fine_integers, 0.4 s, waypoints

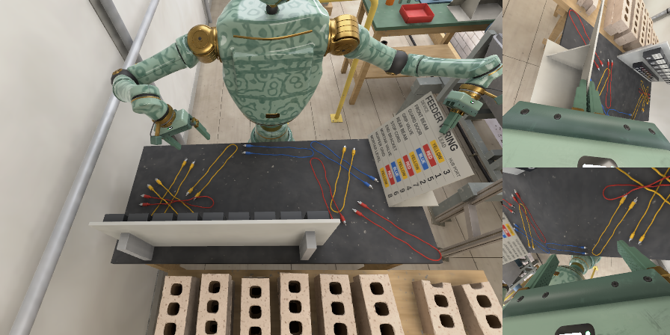R 371 -283 312, -1 35 -94, 5 -93 -35, 110. L 325 592 256, 59 -40 -70, 0 -87 50, 3. Base. Camera 870 -31 969, -51 -6 -86, -1 100 -7
37053,-28339,31210,-27805,-739,-41,11000,32515,59225,25591,25077,2183,8179,267,0,0,0

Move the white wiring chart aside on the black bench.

37046,-28362,31203,-27801,-740,-40,11000,32541,59239,25187,25026,2205,8163,0,8,17,0
